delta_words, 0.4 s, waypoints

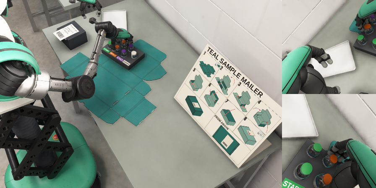R -114 1075 1145, 0 100 1, 66 -1 75, 77, tips 15 -2 124, 21 91 126, 4 90 125, -12 89 121, -27 88 109. L -264 980 1272, 0 100 1, -94 0 -34, 52, tips 15 -13 125, 24 -80 125, 6 -80 125, -10 -40 66, -22 -39 59. Base. Camera 1947, -1 79 61, 100 1 0

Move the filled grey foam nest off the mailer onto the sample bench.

R down 1 tipaway 0 close 20t501534498i499485500m500492499r500497500l500500500 L up 1 tipaway 0 close 1t500500500i500500500l500500500 B500500500
